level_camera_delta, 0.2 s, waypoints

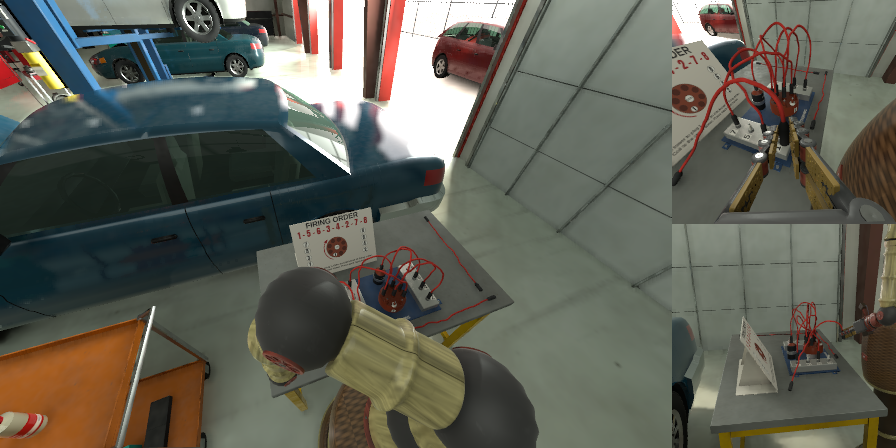R 51 798 299, 66 50 57, 66 -1 -75, 17. Base. Camera 1013, 0 71 70, 100 0 0

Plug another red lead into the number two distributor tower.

R541521530510508490483 B500500500
